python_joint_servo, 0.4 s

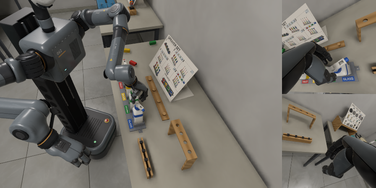R joints 100 129 -99 127 92 -52 20, 470 -470 1084, 0 0 -100, 100 0 0, 28, tips 16 24 123, 26 69 124, 6 69 124, -13 40 66. L joints 110 23 -98 87 98 -85 138, 558 -83 995, -14 -21 -97, -53 -81 25, 36, tips 17 -20 123, 26 -73 125, 6 -73 125, -13 -40 67. Torso joints 645. Base. Camera 763 -617 1720, -21 61 -76, 94 33 0
right.servo_j([1.738, 2.250, -1.736, 2.213, 1.598, -0.902, 0.345])
right.gripper.move(0.028)
right.move_thumb(0.016, 0.024, 0.123)
right.move_index(0.026, 0.069, 0.124)
right.move_middle(0.006, 0.069, 0.124)
right.move_ring(-0.013, 0.040, 0.066)
left.servo_j([1.926, 0.403, -1.714, 1.521, 1.715, -1.483, 2.416])
left.gripper.move(0.036)
left.move_thumb(0.017, -0.020, 0.123)
left.move_index(0.026, -0.073, 0.125)
left.move_middle(0.006, -0.073, 0.125)
left.move_ring(-0.013, -0.040, 0.067)
torso.move(0.645)
base.move(0.000, 0.000, 0.000)

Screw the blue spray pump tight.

right.servo_j([1.738, 2.249, -1.736, 2.212, 1.599, -0.902, 0.345])
right.move_thumb(0.016, 0.025, 0.123)
right.move_index(0.025, 0.069, 0.124)
left.servo_j([1.916, 0.390, -1.722, 1.513, 1.706, -1.480, 2.416])
left.gripper.move(0.033)
left.move_thumb(0.017, -0.022, 0.123)
left.move_index(0.026, -0.070, 0.125)
left.move_middle(0.006, -0.070, 0.125)
left.move_ring(-0.013, -0.041, 0.066)
